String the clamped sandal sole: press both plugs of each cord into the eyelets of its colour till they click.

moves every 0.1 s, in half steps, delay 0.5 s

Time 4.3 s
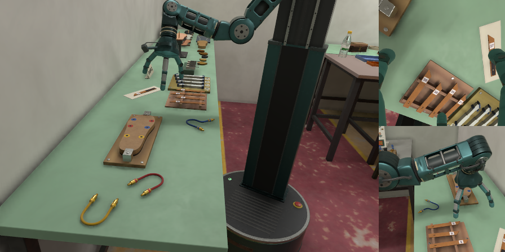C527 R478578509489599510493489599148t500416653i573542653m427542653e549531516

hold
R506504494t500506500i495497500m505497500
R518508487499502498500t500512500i490494500m510494500
R533516477498504497500t500511500i490494500m510494500
R544520468497504495500t500509500i491495500m509495500
R557526458495504496500t500506500i491495500m509495500
R567532452495504496500t500505500i491495500m509495500
R576538447494506494500t500505500i491495500m509495500
R578538444493506492500t500507500i491495500m509495500
R577536445494506494500t500508500i490495500m509495500
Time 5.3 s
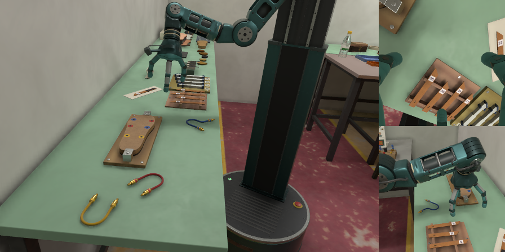C527 R483580506490599509494491599128t500427653i563536653m438536653e552533515

R574534448494506494500t500508500i490494500m510494500
R565530453494504494500t500508500i490494500m510494500
R554526462495504496500t500508500i490494500m510494500
R540520470496502498500t500508500i490494500m510494500
R529514479496502498500t500508500i490494500m510494500
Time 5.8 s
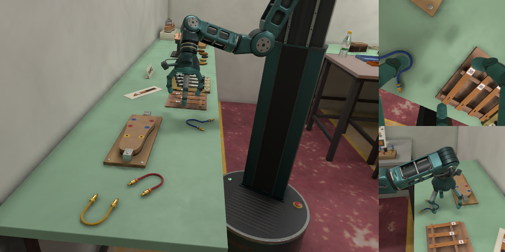C527 R504590491496600504499496600098t500439653i548528653m452528653e571541511

R518508487t500511500i495497500m505497500
Rt500512500i496497500m505497500
Rt500513500
Rt500505499i491495498m509495498
R500500500i499499500m501499500
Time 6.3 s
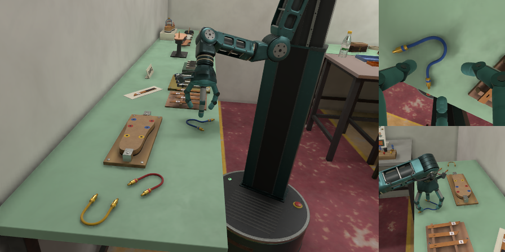C527 R517596482499600501502499600071t500450653i535520653m465520653e581543510

R499506498t500505500i496498500m503498500
R498518497500498500500t500505500
R498526497500496500500
R498532497500496500500t500504499i494497498m506497498
R499528498500496500500t500509497i488493495m512493495
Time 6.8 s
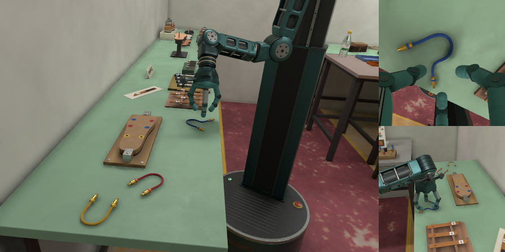C527 R518597481500600500502500600047t500465652i526515652m474515652e583544510

R500522500t500502500i501500500m499500500
R500512500500498500500
hold
hold
hold
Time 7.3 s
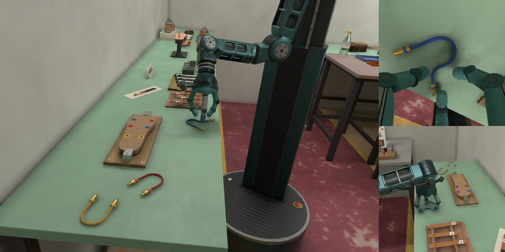C527 R518603480500600500500500600038t500470652i522513652m477513652e583544510

R501502497t500502500i498499500m502499500
R501502495t500508500i493496500m507496500
R502500492t500511500i490494500m510494500
R500502493t500511500i490494500m510494500
R500502493t500502500i497498499m504498499
R500502493t500508497i490494495m510494495
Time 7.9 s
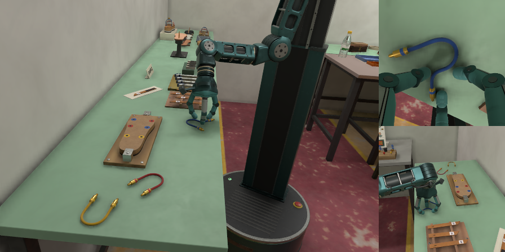C527 R518605480500600500499500600040t500472652i524514652m475514652e582544510

Rt500513494i484491491m516491491
Rt500511496i487493494m512493494
hold
Rt500508496
Rt500509496i496498500m504498500
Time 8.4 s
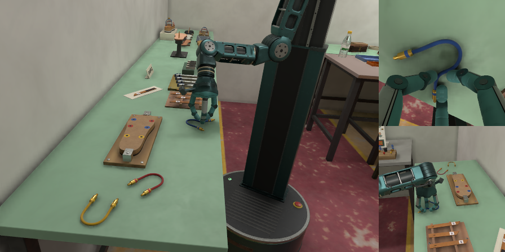C527 R518605478500600500499500600017t500483652i515509652m486508652e582544509

Ri508505504m491505504
Rm492505504
Ri507504503m493504503
Ri508505503m492505503
Rm492505504
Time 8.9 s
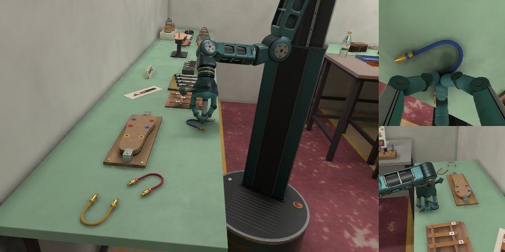C527 R518605478500600500499500600002t500487651i506504648m494504648e582544509

Ri508505504
hold
hold
hold
Ri508505503m493504503
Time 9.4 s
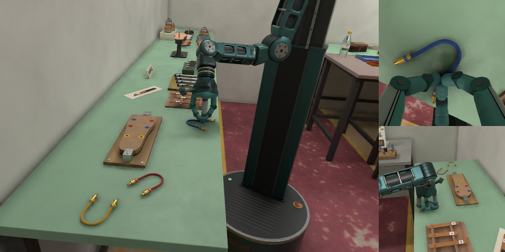C527 R518605478500600500499500600002t500488651i507504649m493504648e582544509

hold
hold
Ri508505504m492504503
hold
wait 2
Rm492505504
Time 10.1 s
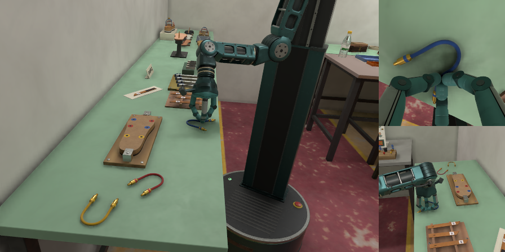C527 R518605478500600500499500600002t500490650i509505649m493504649e582544509

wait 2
Rt500487503i512507505m487508505
R500498500t500481503i516510505m482511505
Rt500481502i518510504m481511504
R499500503t500494500i516509503m484509503
R500500504t500501500i503502501m497502501
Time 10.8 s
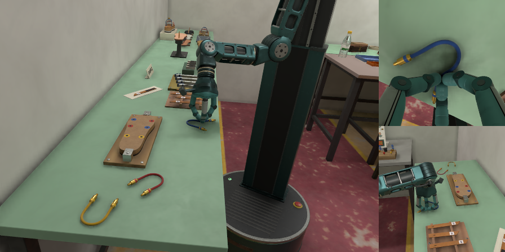C527 R518605478500600500499500600003t500490650i509505649m493504648e582544509

R500502504t500506498i492495497m508495497
R500502504t500516494i476486490m523487490
Rt500524487i467481479m533481479
R500502500t500521490i474485483m527485483
R500504500t500488506i515509508m486508508
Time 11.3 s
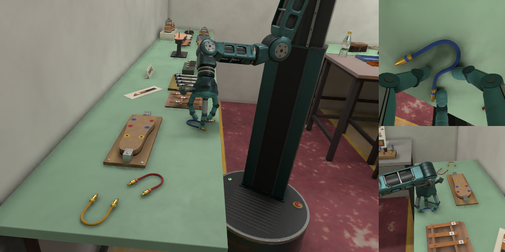C527 R518605478500600500499500600041t500472653i525514653m475515653e582544509

R500504500
Rt500484507
R501502497t500483507
Rt500483507
Rt500483506
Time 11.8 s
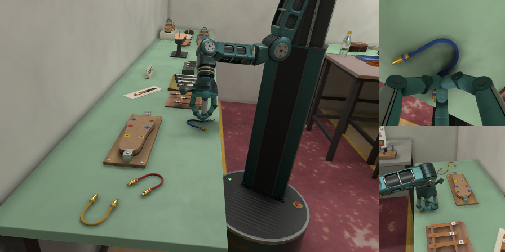C527 R518605479500600500499500600000t500492644i506503644m494504644e582544510

Rt500483506
Rt500482506
Rt500482506
Rt500482505
R502508496t500482505
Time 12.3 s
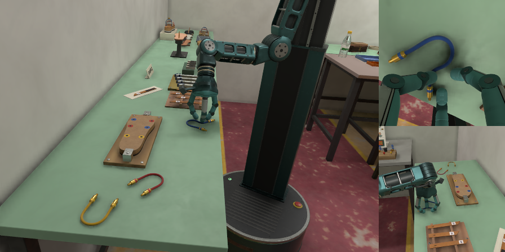C527 R518604479500600500499500600027t500483649i521512653m480512653e582544510

R502502496
R501496495
R501490495
R501488497t500494501
R500490500t500506499
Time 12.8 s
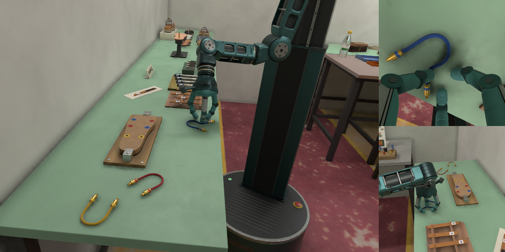C527 R518604479500600500499500600030t500478651i521512653m479512653e582544510

Rt500512497
Rt500512497
Rt500508498
Rt500499499i498499500m502499500
hold
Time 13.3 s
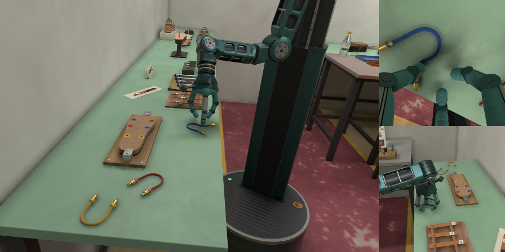C527 R518602478500600500499500600041t500462656i521512653m479512653e582544509

hold
hold
hold
hold
hold
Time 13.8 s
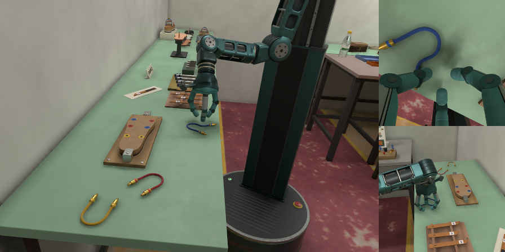C527 R518602479500600500499500600032t500474653i521512653m480512653e582544510

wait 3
R501500486498504501500
R502502471498510501500
R504504468500514500500
R503508473500514500500
R502514483500510500500
R500518493
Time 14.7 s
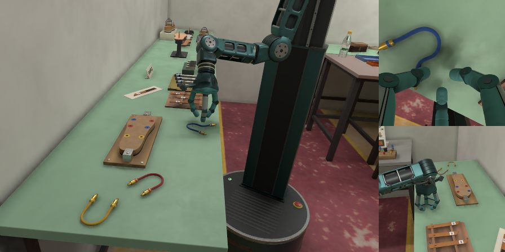C527 R518602478500600500499500600032t500471653i519511653m481511653e582544509

R499512498
hold
R500502500
hold
hold
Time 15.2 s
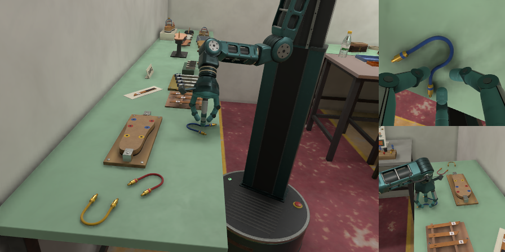C527 R518603472500600500509500600032t500471653i519511653m481511653e583544509

Ri499500500
R500500500
Ri499499500
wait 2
Rt500514502i501500500
hold
Rt500512503
Rt500514500
Rt500517497
Rt500523492
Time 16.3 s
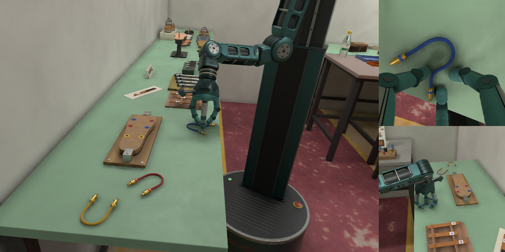C527 R518605472500600500509500600031t500471653i518510653m481511653e583544509

Rt500523487
R501504502t500513490
Rt500500496m501500499
Rt500490503
Rt500490504m501500500
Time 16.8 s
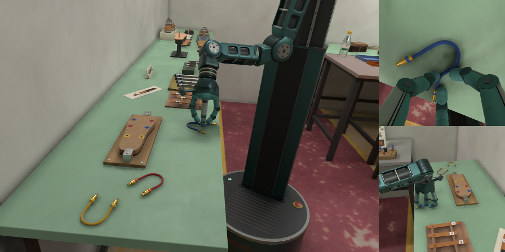C527 R518604471500600499509501600020t500489656i520511653m481511653e583544508

hold
hold
hold
hold
R500500500
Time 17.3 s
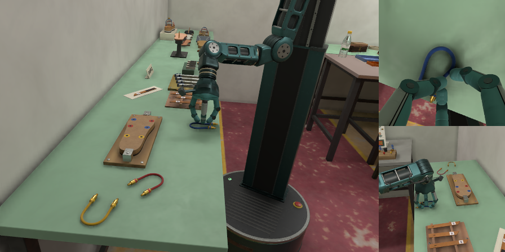C527 R518604472500600500509500600014t500498649i520511652m481511652e583544509

R500496500
R499490498t500497502
R502482499
R500474500
R500480500
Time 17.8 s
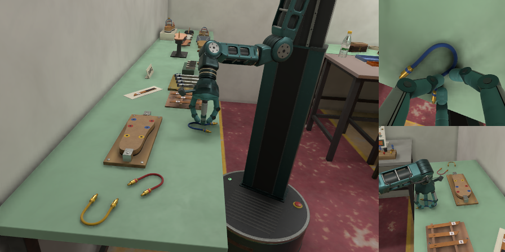C527 R518604472500600500509500600016t500495651i519511652m481511653e583544509

hold
hold
R500500500
Rt500494502i504502502m496502502
Rt500473507i519511505m481511505
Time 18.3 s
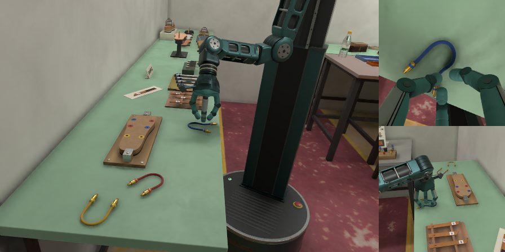C527 R518600472500600500509500600018t500492653i519511652m481511653e583544509

Rt500449506i538522504m462522504
Rt500441501i547527499m453527499
Rt500450493i537521495m463522495
Rt500470492
Rt500486495
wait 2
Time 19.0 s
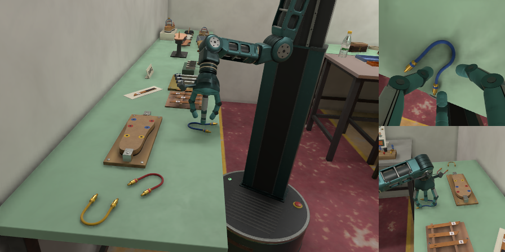C527 R518600472500600500509500600081t500455660i544525658m456525658e583544509

R504500500500494500500t500511500i497498499m503498499
R510502501500488500500t500516500i492495500m508495500
R514502501500484500500t500512500i490494500m510494500
R515502503500484500500t500507500i490494500m510494500
R514502501500482500500t500504500i490495500m509495500
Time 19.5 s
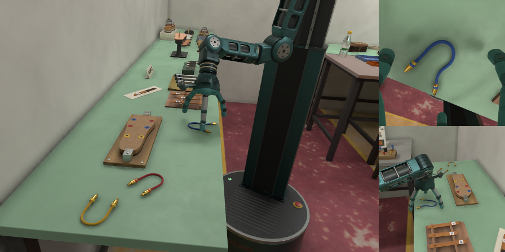C527 R518600472500600500509500600148t500415652i572542653m428542653e583544509

R514502501500482500500t500504500i491495500m509495500
R515504503500482500500t500505500i490494500m509495500
R515504503500484500500t500506500i490494500m509495500
R515502503500484500500t500507500i490494500m509495500
R514502501500484500500t500508500i490494500m510494500
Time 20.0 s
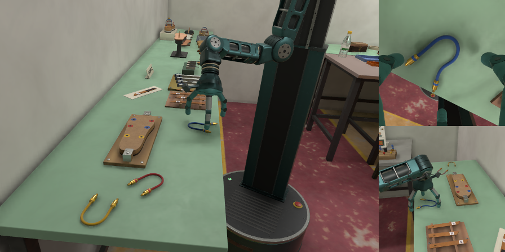C527 R521600472500600500499500600126t500430653i562536653m438536653e584544509

R514502501500484500500t500508500i490494498m510494500
R512502500502486499500t500508500i490494493m510494496
R507500500t500508499i490494488m510494490
R502500499500496500500t500509500i489494486m510494487
R500500500t500512494i490494490m510494487
